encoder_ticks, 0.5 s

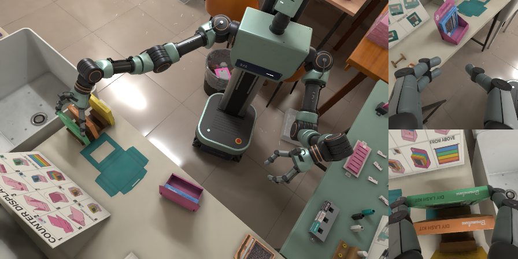R joints 67 41 44 24 -74 85, 703 -669 126, 62 -24 -74, -42 -91 -5, 126, tips 0 -90 138, 12 62 147, -12 102 130. L joints 58 8 91 51 -110 47, 643 131 219, 41 -65 -64, -90 -38 -20, 43, tips 0 31 145, 12 -30 146, -12 -30 147. Torso joints 531. Base. Camera 1022 -144 1039, -46 -4 -89, -32 94 12
2809,2516,2551,2319,1208,3014,126,0,-90,138,12,62,147,-12,102,130,2705,2135,3086,2629,801,2588,43,0,31,145,12,-30,146,-12,-30,147,531,0,0,2048

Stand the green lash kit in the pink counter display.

2989,2487,2467,2222,1139,2979,126,0,-85,141,12,51,149,-12,102,130,2705,2136,3086,2630,801,2588,44,0,31,145,12,-29,146,-12,-29,146,531,0,0,2048
